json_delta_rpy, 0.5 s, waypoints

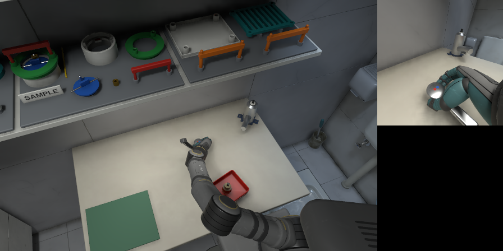R 570 102 17, 59 12 -80, 21 -98 1, 37, tips 13 14 104, 18 64 105, 4 63 105. Base. Camera -10 374 1053, 54 -21 -81, -34 -94 1

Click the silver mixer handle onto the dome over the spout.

{"arm": {"position": {"x": 0.2, "y": -1.9, "z": 22.8}, "rotation": {"roll": 0.3, "pitch": 0.3, "yaw": -0.5}, "grip": 0.27, "thumb": {"thumb_x": 1.0, "thumb_y": 16.7, "thumb_z": -3.0}, "index": {"index_x": -0.1, "index_y": -10.9, "index_z": -2.0}, "middle": {"middle_x": -1.0, "middle_y": -8.9, "middle_z": -1.9}}}
